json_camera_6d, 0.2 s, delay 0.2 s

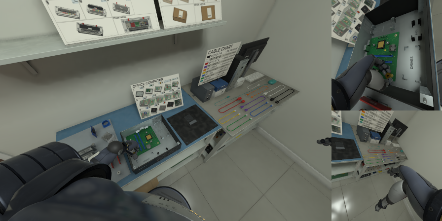R 513 148 338, 0 65 76, 37 -71 60, 96, tips 15 -12 123, 21 106 124, 4 106 125, -13 107 122, -28 104 102. L -210 284 735, -9 78 62, -39 54 -74, 13, tips 15 -32 124, 23 -60 125, 6 -60 124, -10 -41 65, -21 -39 59. Base. Camera 788, 0 -65 -76
{"right": {"position": [0.513, 0.148, 0.338], "rotation": [-0.930, -0.279, 0.238, 0.367, -0.708, 0.604], "gripper": 0.096, "thumb": [0.015, -0.012, 0.123], "index": [0.021, 0.106, 0.124], "middle": [0.004, 0.106, 0.125], "ring": [-0.013, 0.107, 0.122], "little": [-0.028, 0.104, 0.102]}, "left": {"position": [-0.210, 0.284, 0.735], "rotation": [0.916, 0.310, -0.255, -0.391, 0.544, -0.742], "gripper": 0.013, "thumb": [0.015, -0.032, 0.124], "index": [0.023, -0.060, 0.125], "middle": [0.006, -0.060, 0.124], "ring": [-0.010, -0.041, 0.065], "little": [-0.021, -0.039, 0.059]}, "base": [0.000, 0.000, 0.000]}

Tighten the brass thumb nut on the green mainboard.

{"right": {"position": [0.512, 0.148, 0.338], "rotation": [-0.930, -0.278, 0.239, 0.367, -0.707, 0.604], "gripper": 0.096, "thumb": [0.015, -0.012, 0.123], "index": [0.021, 0.106, 0.124], "middle": [0.004, 0.106, 0.125], "ring": [-0.013, 0.107, 0.122], "little": [-0.028, 0.104, 0.102]}, "left": {"position": [-0.210, 0.284, 0.735], "rotation": [0.185, 0.745, -0.641, -0.961, 0.002, -0.275], "gripper": 0.000, "thumb": [0.019, -0.070, 0.105], "index": [0.021, -0.042, 0.117], "middle": [0.005, -0.044, 0.116], "ring": [-0.010, -0.041, 0.061], "little": [-0.020, -0.039, 0.055]}, "base": [0.000, 0.000, 0.000]}
